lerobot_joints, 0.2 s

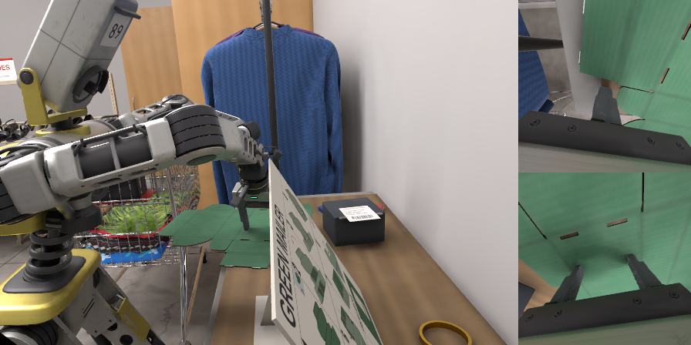R joints 103 -2 -114 81 107 -54 4, 438 116 29, 8 25 -97, -96 29 0, 75. L joints 112 66 -124 105 -88 76 19, 423 355 31, 3 6 -100, -29 -95 -7, 0. Torso joints 376. Base. Camera 431 -793 423, 1 96 -27, 100 -3 -7
{"right_j1.pos": 102.8, "right_j2.pos": -1.8, "right_j3.pos": -113.9, "right_j4.pos": 80.7, "right_j5.pos": 106.7, "right_j6.pos": -53.8, "right_j7.pos": 3.9, "right_grip.pos": 68, "left_j1.pos": 112.3, "left_j2.pos": 65.9, "left_j3.pos": -123.8, "left_j4.pos": 104.7, "left_j5.pos": -88.4, "left_j6.pos": 76.0, "left_j7.pos": 19.4, "left_grip.pos": 0, "t1.pos": 375.8, "forward.pos": 0.0, "left.pos": 0.0, "turn_left.pos": 0.0}

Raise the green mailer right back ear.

{"right_j1.pos": 101.6, "right_j2.pos": -2.4, "right_j3.pos": -114.6, "right_j4.pos": 79.8, "right_j5.pos": 106.4, "right_j6.pos": -53.3, "right_j7.pos": 3.5, "right_grip.pos": 68, "left_j1.pos": 112.0, "left_j2.pos": 65.7, "left_j3.pos": -123.8, "left_j4.pos": 104.1, "left_j5.pos": -88.2, "left_j6.pos": 75.9, "left_j7.pos": 19.1, "left_grip.pos": 0, "t1.pos": 375.0, "forward.pos": 0.0, "left.pos": 0.0, "turn_left.pos": 0.0}
